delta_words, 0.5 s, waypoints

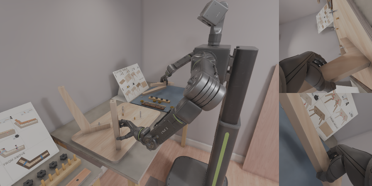R 247 504 1412, 21 96 18, -72 3 70, 41, tips 14 14 105, 18 67 105, 3 68 105, -11 68 102, -23 64 92. L -109 469 605, -93 38 6, 7 32 -95, 54, tips 13 -6 104, 17 -72 105, 4 -72 105, -10 -73 102, -23 -79 90. Base. Camera 605, 0 39 92, 100 1 0

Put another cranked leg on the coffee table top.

R left 80 up 81 near 90 tipnear 25 ccw 16 tipleft 14 close 15t501530491i499481496m500492498r500496500l500500500 L right 62 up 31 away 27 tipnear 2 cw 6 tipleft 2 open 12t500506500i500494500m500493500r499493500l499497499 B500500500
